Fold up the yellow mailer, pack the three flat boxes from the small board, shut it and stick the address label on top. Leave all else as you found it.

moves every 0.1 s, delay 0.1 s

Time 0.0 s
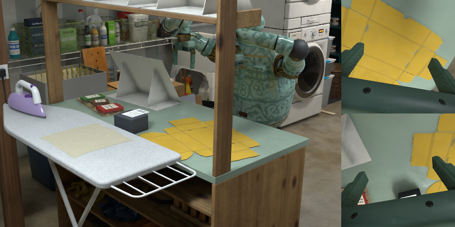C518 R517636850500600500567500426110e498596919 L566639784499600499567500426110e636601769

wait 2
L499500500500500501500
L496501499500499502500
R501499501 L494503498499498503500
R501499501 L491504496499497505500
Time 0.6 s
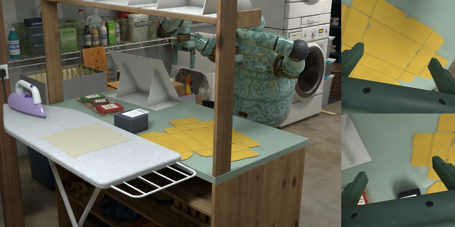C518 R517636850500600500567500426110e498596919 L565640784497600499568501426110e636601769

L488504495499497506500e500502499
L485505494498496507500e500502499
L482505493498496509500e499505498
L479506491497496511500e500507497
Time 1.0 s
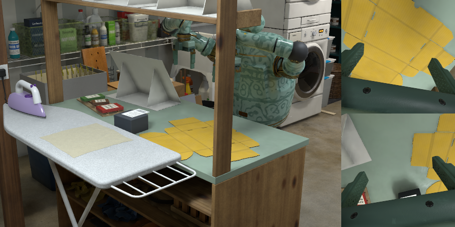C518 R517636850500600500567500426110e498596919 L559642781488599497571506430110e635603768

L476506489497496513500e501509496
L473504488496497515500e499510496
L470502487495497517500e500510496
L468501485495498518500e501510496
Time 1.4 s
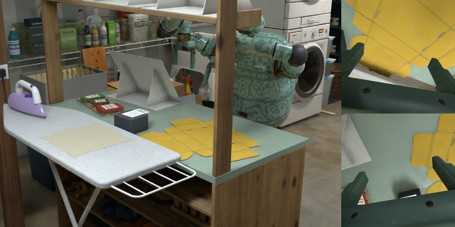C518 R517636850500600500567500426110e498596919 L547644776469595491572517433110e634606767

L466498484494499520500e500513495
L465495484493500521500e500514495
Re499502500 L465491485492502523500e501514495
L464487486490504524500e503516495
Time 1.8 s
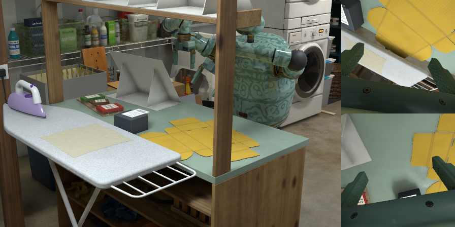C518 R517636850500600500567500426110e498596919 L532644769443580483566531431110e634611765

L466482489488506524500e500515496
L469479492487508524500e502515496
L471475496484511524500e502512497
L475471501481513524500e502512497
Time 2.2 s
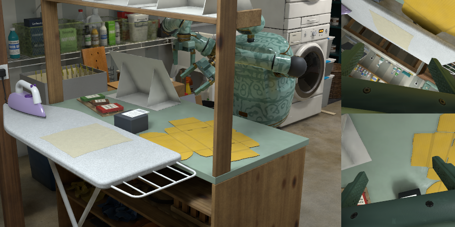C518 R517636850500600500567500426110e498596919 L517635764417552478545538419110e634617764

L480469508478514523500e501509498
L484468515475515521500e500506499
L488468522472517518500e500505499
L492471528469518516500e499501500
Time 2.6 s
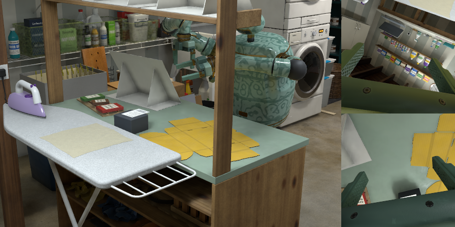C518 R517636850500600500567500426110e498596919 L509622769402517487516515402110e634620763

L496476533466519514500e499500500
L500482539464519512500e499496501
L502490541463519510500
L505499542462519507500
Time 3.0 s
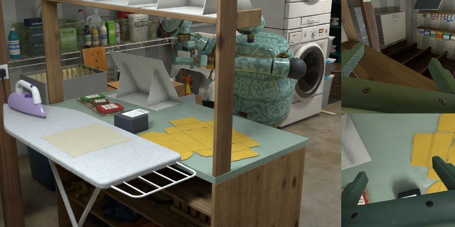C518 R517636850500600500567500426110e498596919 L507613784401497513489464407110e633619763

L507509540461519505500
L509518536461519503500e498493502
L511526530462518501500e497494502
L513532524462517498500e499494502
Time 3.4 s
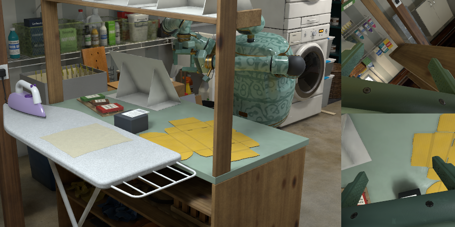C518 R517636850500600500567500426110e498596919 L511619801408507540472418450110e632616764

L514536516463516497500e498494502
Re500500500 L514539507464514496500e498492502
L514540499464513494500e499492503
L514537492465512493500e499492503
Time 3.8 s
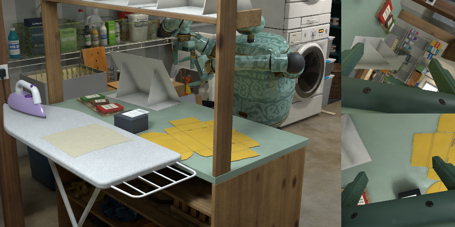C518 R517636850500600500567500426110e498596919 L516636806420537547462408509110e632614765

L514536485467510493500e498493502
L513533479469508493500e498493502
L513528474470506492500e499493502
L513522472471505493500e499494502
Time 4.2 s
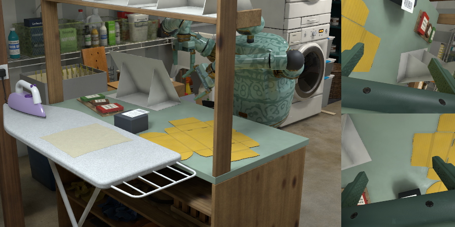C518 R517636850500600500567500426110e498596919 L522652798432566532458429556110e631611766

L512519471473504493500e500494502
L510514469476503493500e498495502
L508510470478502494500e498493503
L508506472480501495500e498493503
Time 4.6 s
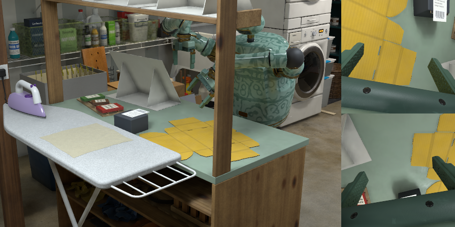C518 R517636850500600500567500426110e498596919 L527660784440580506456461581110e631609767

L508503474482500495500e498496502
L507501477484500496500e499498501
L505500480486500496500e499498501
L504498484489500497500e498496502
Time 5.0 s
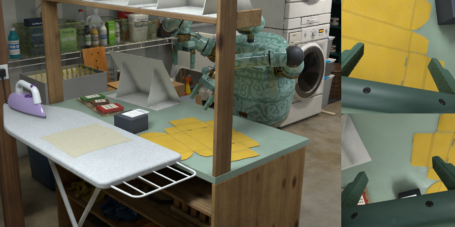C518 R517636850500600500567500426110e498596919 L530661773446583485455487588110e631607767

L504498487491500498500e499498501
L503498491493500499500
L502498494496499499500
hold
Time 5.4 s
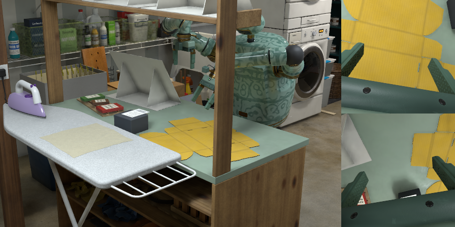C518 R517636850500600500567500426110e498596919 L532661767449582475455499589110e631606768

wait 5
L501499501
hold
hold
hold
R500501499501511499500
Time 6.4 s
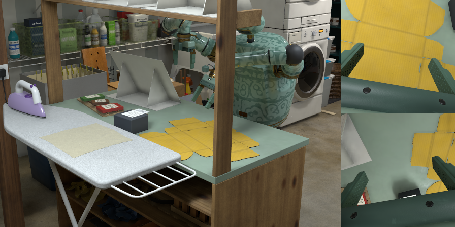C518 R517636850500600500567500426110e498596919 L532660767449582474454500589110e631606768

R499504498502522497500
R498507496503529495500
R497509494502533495500
R497510492501536494500
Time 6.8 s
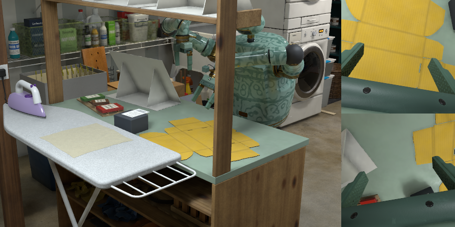C518 R517638849505600502543500410110e497598917 L532660767449582474454500589110e631606768

R496511491501540493500
R495512490500543493500
R495512489498545493500
R495512489496547492500
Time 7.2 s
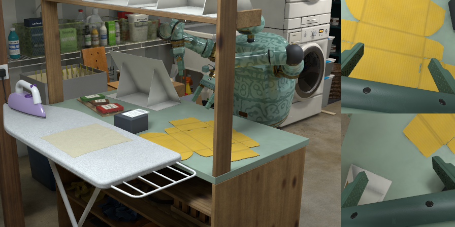C518 R515643844516599497484500401110e494605916 L532660767449582474454500589110e631606768

R495512488495548493500
R494512488494549494500
R493511488492550495500
R491511488491550496500
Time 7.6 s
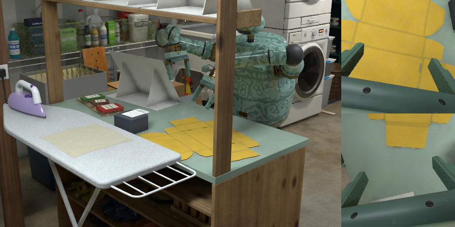C518 R512649839517596478422500438110e490615920 L532660767449582474454500589110e631606768

R490511488491549498500
R490511489491548500500
R490511490491546501500
R489511491492544502500
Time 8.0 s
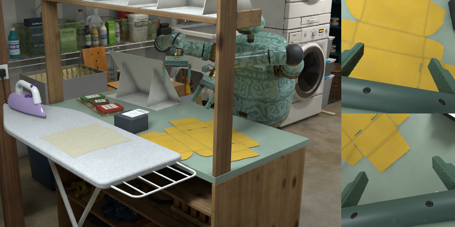C518 R507654833496591459400499509110e489622923 L532660767449582474454500589110e631606768

R489510492493542503500
R490508494494538505500
R492507497495535505500
R494505499496531505500
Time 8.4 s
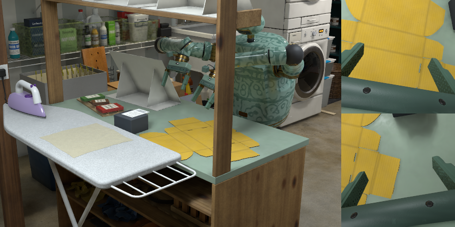C518 R502658830466586461425500566110e489621916 L532660767449582474454500589110e631606768

R495503500498525504500e508487478
R497501501499514503500e506489487
hold
R501499501500501500500
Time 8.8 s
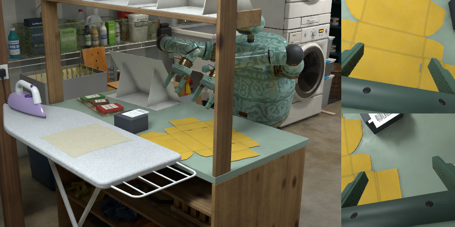C518 R500660829449582473454500589110e492617908 L532660767449582474454500589110e631606768

hold
hold
hold
R500500501
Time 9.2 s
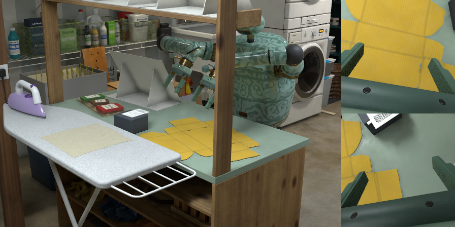C518 R500660829449582474455500589110e492617907 L532660767449582474454500589110e631606768

hold
hold
hold
B499503500
B497510500
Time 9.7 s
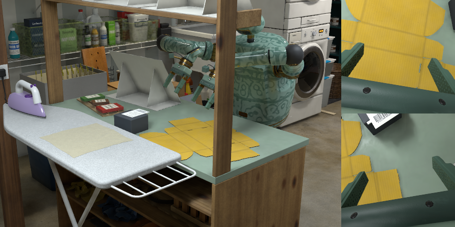C518 R500660829449582474455500589110e492617907 L532660767449582474454500589110e631606768

R502499501 B494520500
B490530500
B488538500
B486543500
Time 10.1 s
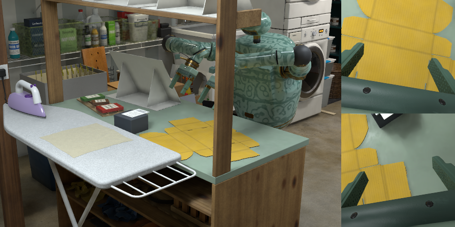C518 R510660824449582474455500589110e500617903 L541660762449582474454500589110e638606763

B485546499
B485547499
B486545500
B487540500
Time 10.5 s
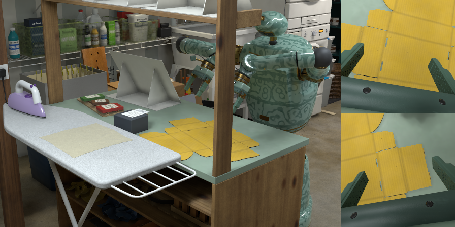C518 R528660814449582474455500589110e518617893 L560660751449582474454500589110e656606753

B489532500
B492523500
B496513500
hold
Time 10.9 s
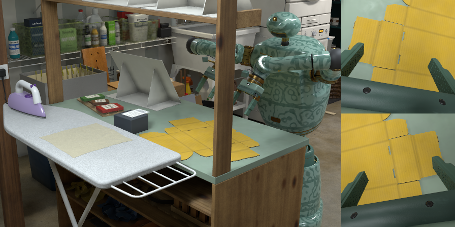C518 R540660807449582474455500589110e531617885 L571660744449582474454500589110e669606745

hold
hold
R501499500
hold
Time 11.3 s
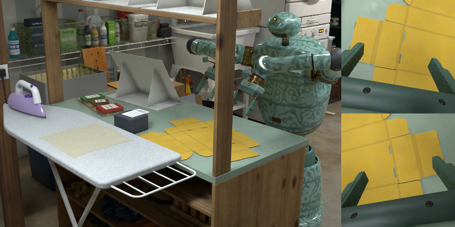C518 R540660807449582474455500589110e532617885 L571660744449582474454500589110e670606745

hold
hold
hold
hold
R500507500501500498494 L500507500501500498494
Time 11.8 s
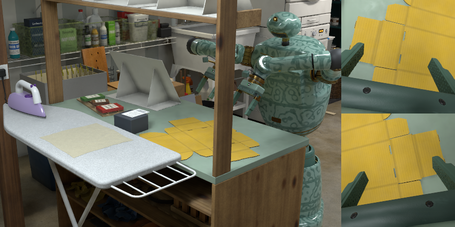C518 R540660807449582474455500589110e532617885 L571660744449582474454500589110e670606745

R499517499502500495485 L499517500502500495485
R497527498503500493500 L497527499503500493500
R496535498504500493491 L496535498504500493491
R496542498504500492500 L496542497504500493500
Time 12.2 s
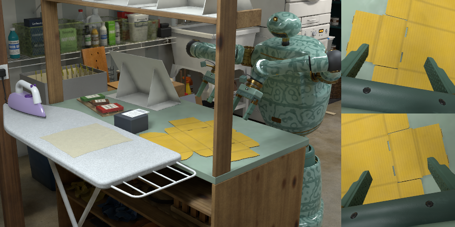C518 R539667806454586476455501589095e531622884 L571667744455586477454500589095e666608745

R496546496504499492490 L496547498504500492490
R495548496504499492500 L495548498504500491500
R496545497504500492500 L495545498504500492500
R498532499 L498531499
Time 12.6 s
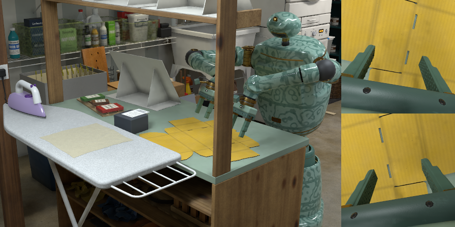C518 R537688804466592482454500589076e531634882 L568688742466592483454500589076e657618745

R500517500 L500517500
R501508501 L502508500
R500505501 L501505500
R500504501
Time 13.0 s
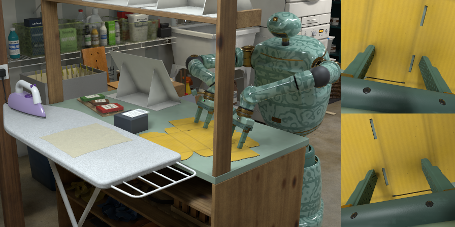C518 R536698804469594484455500589076e531640882 L568698742469594484454500589076e653624745

hold
R500504501501500499500
hold
hold
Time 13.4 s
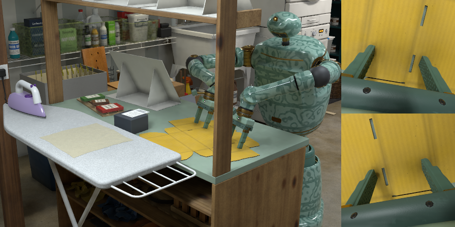C518 R536698804469594484455501589076e531640882 L568698742469594484454500589076e653624745

R500503501
L501503501
R502503504501498500500 L504503504501498499500
R505503507501497500500 L509503509501496499500
R509503512501496500500 L516503517501495500500e508492498
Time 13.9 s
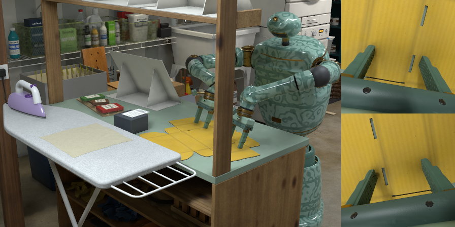C518 R536698804470594483453501588076e531640882 L568698743470594483453501588076e653624745

R511503516501495500500 L522503522501495500500
R514503519501494499500 L526503526501495499500
R515503520501494499500 L527503528501494499500
R515503520501494499500 L528503530502494499500
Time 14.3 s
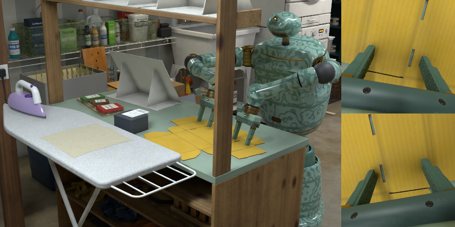C518 R541698811471594481446501584076e529640887 L578698752470593480446501584076e658620744

R516503521501494499500 L529503530502495498500
R516503521501495500500 L530503530501494498500
R515503520501495499500 L528502529501494499500
R513503518501495499500 L525502525501495499500
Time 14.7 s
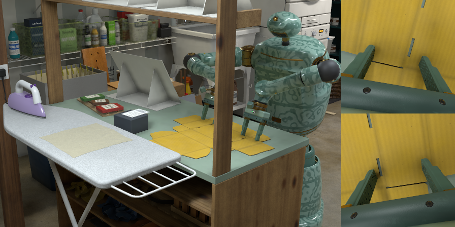C518 R547698819472593478440501580076e528640894 L589698764472593478439500579076e662617743

R511503515501495499500 L521502520501495499500e500497501
R509503511501496499500 L515502515501496499500e499496501
R506503508501497499500 L510502511501497499500
R504503505 L506502506501498499500
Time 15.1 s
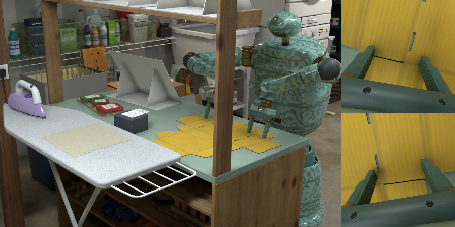C518 R551698824474594476434500575076e527640898 L597698772473594477434500576076e662616744

hold
L502501501
hold
hold
R501497502502500498500 L501496501501500499500
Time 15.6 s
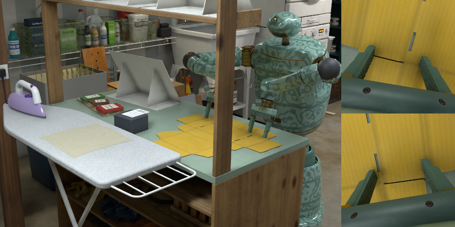C518 R552698824474594476433501575076e527640899 L598698773474594477434500575076e662615744

R502489503503500496500 L501488501503500497500
R495480497503500495500 L495480495505500496500
R485476489504500494500 L488476486506500495500
R473482480505500493500 L478481476507500495500
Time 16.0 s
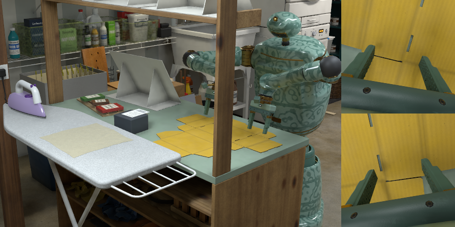C518 R550692824480596480433502574076e527637899 L596692771479596482434499575076e664613744

R463491473505500493500 L469490466507500494500
R458496469505500493500 L465497461507500494500
R456499469505500493500 L465500460507500495500
R461500472505500493500 L468500464506500495500
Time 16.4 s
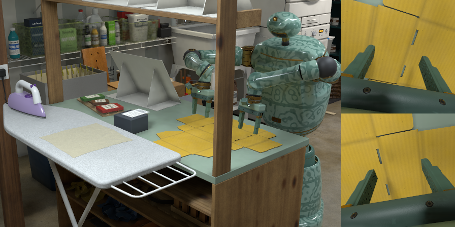C518 R534688811492599489433503574076e528634892 L583688756488599493433497574076e660614745

R468500477504500494500 L473500470505500496500
R475499483503500495500 L480500478504501496500
R483499488502500496500 L487501484504501496500
R491500493502500498500 L493501491
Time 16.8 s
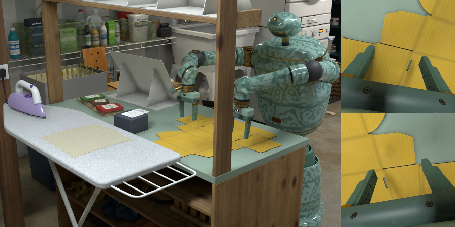C518 R521688802503600495434506575076e532633878 L572688744495600503434495575076e647619750

L497500497
R500499500
L501499500
hold
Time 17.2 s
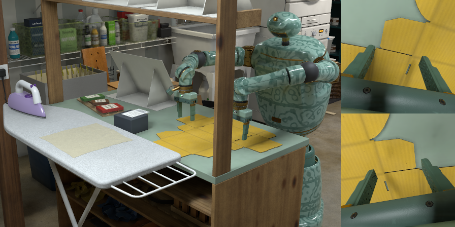C518 R519688801504600496434505575076e534633874 L571688743496600504434495575076e643621752

hold
hold
R501500500
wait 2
R500501500 L500502499
R501512501500502500500 L497513497501502500500
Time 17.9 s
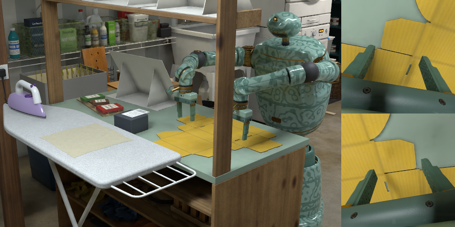C518 R519688800504600496434505575076e534633874 L571688743496600503434495575076e643621752

R502523502500504500500 L495523495501504500500
R501523502 L496523496500503500500
R500516501 L498516499
R501509501 L500509500
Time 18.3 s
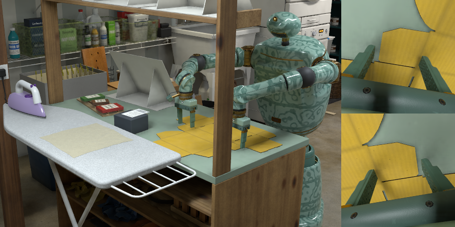C518 R520697801504600496436505577076e534637874 L569697741497600505437494577076e641626753

R501506501 L501505500
L501503501
hold
hold
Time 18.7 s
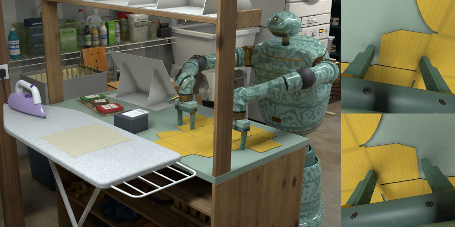C518 R520699801503600496436505577076e534639874 L569699741496600504437495577076e640628753

R501502499 L499503502
R502501498 L498502504
R503501497 L497501505
R504500496 L496500506
